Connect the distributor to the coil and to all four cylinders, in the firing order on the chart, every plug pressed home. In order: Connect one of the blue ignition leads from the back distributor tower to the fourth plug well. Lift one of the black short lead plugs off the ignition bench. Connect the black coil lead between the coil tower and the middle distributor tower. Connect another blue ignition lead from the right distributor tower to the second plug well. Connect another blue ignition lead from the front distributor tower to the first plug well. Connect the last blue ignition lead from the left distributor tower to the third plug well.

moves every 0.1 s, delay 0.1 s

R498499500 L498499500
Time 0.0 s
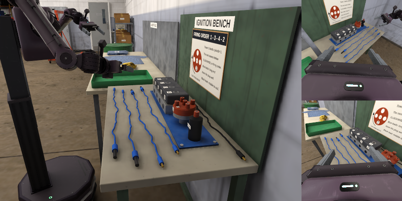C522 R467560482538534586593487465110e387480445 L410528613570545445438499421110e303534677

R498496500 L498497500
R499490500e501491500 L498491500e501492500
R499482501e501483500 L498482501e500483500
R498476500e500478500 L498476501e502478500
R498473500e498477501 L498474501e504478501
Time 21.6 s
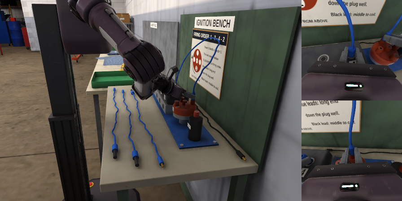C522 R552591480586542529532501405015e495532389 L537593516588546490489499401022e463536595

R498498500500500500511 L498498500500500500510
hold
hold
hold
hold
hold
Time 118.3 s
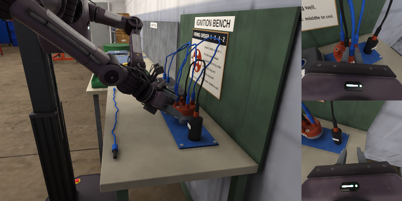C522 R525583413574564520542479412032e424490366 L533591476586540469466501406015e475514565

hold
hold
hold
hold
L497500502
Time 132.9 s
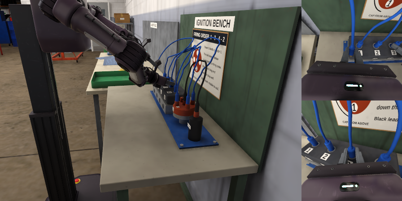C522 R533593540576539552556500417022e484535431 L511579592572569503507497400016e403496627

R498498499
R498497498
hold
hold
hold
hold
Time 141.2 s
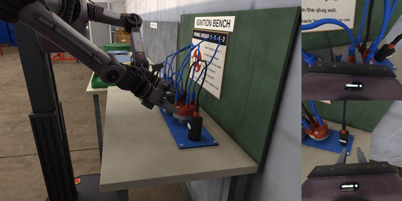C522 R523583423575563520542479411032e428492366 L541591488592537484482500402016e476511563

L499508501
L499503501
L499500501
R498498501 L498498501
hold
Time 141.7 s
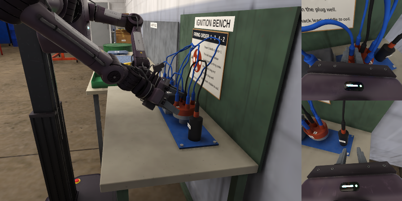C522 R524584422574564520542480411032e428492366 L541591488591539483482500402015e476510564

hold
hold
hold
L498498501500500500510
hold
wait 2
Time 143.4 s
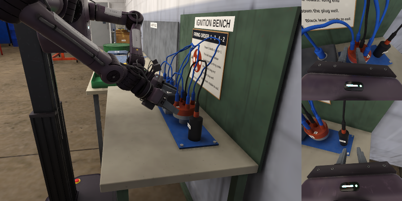C522 R523584422574564520542480411032e428492366 L531587491590540484483500402034e476507567

R499499501500500500528 L472486528500495499519
L475486535500493499500
L479487538500491500500
L483489535500492500500
L486491529500494500500
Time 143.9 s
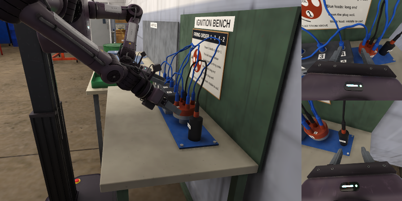C522 R523584422574564520542480411060e428492366 L519580506592540494493500400060e475498576

L491494519500496499500
L495497510500497499500
L497498504
hold
hold
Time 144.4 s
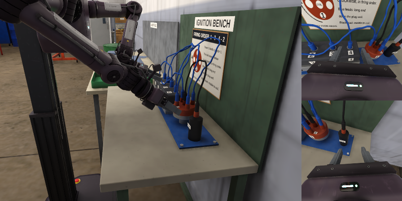C522 R523584422574564520542480411060e428492366 L515577515592539500500500400060e474494579

hold
hold
hold
hold
hold
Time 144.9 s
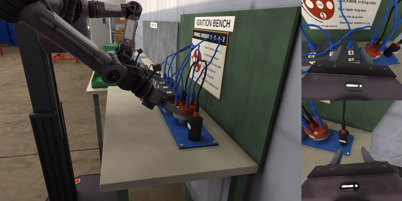C522 R523584422574564520542480411060e428492366 L515577515592539500500500400060e474494579

hold
hold
hold
hold
hold
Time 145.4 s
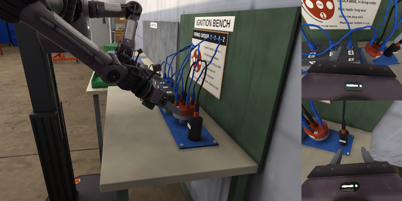C522 R523584422574564520542480411060e428492366 L515577515592539500500500400060e474494579

done
